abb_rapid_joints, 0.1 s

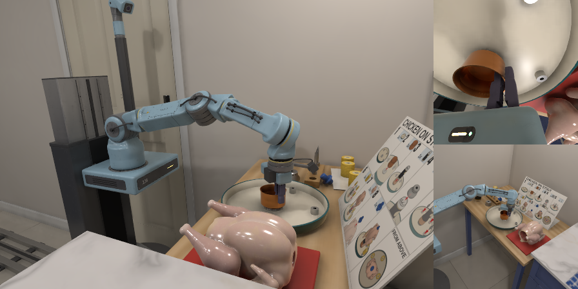R joints -2 75 -51 41 22 94 80, 755 -144 50, 0 0 -100, 68 -73 0, 4. Torso joints 470. Base. Camera 899 -835 401, -42 87 -26, 91 42 -5
MoveAbsJ [-2.2,75.1,-51.0,40.7,22.0,94.0,79.6], vmax, fine, tool0;
g_MoveTo 4.1;
Set_torso [470.4];
Set_base [0.0,0.0,0.0];

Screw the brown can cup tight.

MoveAbsJ [-2.0,75.4,-51.7,40.5,22.6,94.3,83.1], vmax, fine, tool0;
g_MoveTo 0.0;
